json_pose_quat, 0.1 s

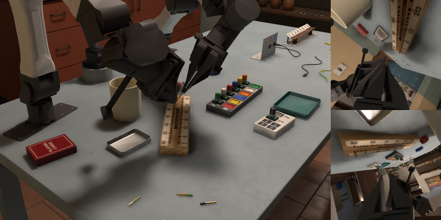R 394 -224 110, 35 78 -52, -83 51 21, 16. L 407 -175 117, -19 -83 -52, 89 8 -45, 3. Camera 720 -833 441, -43 77 -46, 87 49 0
{"right": {"position": [0.394, -0.224, 0.110], "rotation": [0.375, -0.379, 0.784, 0.318], "gripper": 0.016}, "left": {"position": [0.407, -0.175, 0.117], "rotation": [0.187, 0.504, 0.712, -0.451], "gripper": 0.003}}

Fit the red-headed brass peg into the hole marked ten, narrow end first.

{"right": {"position": [0.418, -0.255, 0.106], "rotation": [0.338, -0.388, 0.809, 0.284], "gripper": 0.026}, "left": {"position": [0.404, -0.183, 0.100], "rotation": [0.198, 0.495, 0.767, -0.358], "gripper": 0.000}}
